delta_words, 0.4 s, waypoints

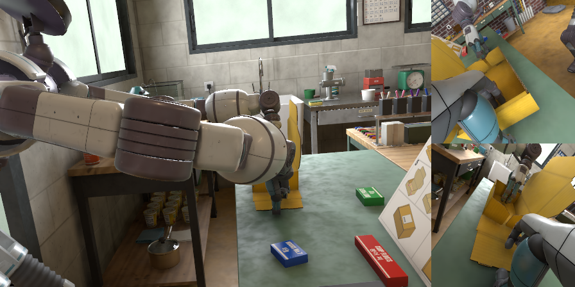R 147 455 1061, 4 99 14, 30 -14 94, 27, tips 24 25 133, 25 92 135, 9 54 93. L 171 435 1405, 1 100 4, 5 -4 100, 70, tips 21 -13 153, 30 -103 155, 6 -104 155. Base. Camera 1280, -2 23 97, 100 9 0

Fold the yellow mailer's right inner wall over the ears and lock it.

R right 2 down 4 away 1 tipaway 0t500500500i500500500m501500500 L right 1 down 18 away 5 tipaway 3 close 1t500500500i500500501m499502500 B500500500
